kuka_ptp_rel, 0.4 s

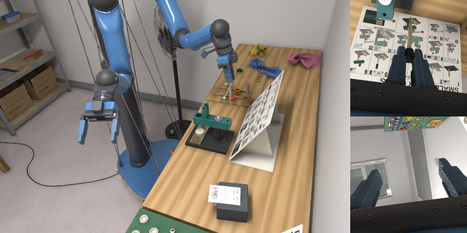R joints 63 -6 131 -8 -61 7, 280 -656 1167, 31 -85 -42, 94 34 0, 94. L joints -36 33 88 -8 -110 32, 551 -88 1100, 22 1 -98, 0 100 1, 15. Torso joints 809. Base. Camera 802 -1102 1717, -37 70 -61, 91 40 -10

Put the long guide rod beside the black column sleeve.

R: PTP_REL {A1 -0.12, A2 0.02, A3 -0.02, A4 -0.14, A5 -0.01, A6 0.09}
L: PTP_REL {A1 -3.61, A2 2.32, A3 -5.63, A4 -0.49, A5 2.81, A6 3.81}
L: GRIP(0.5)
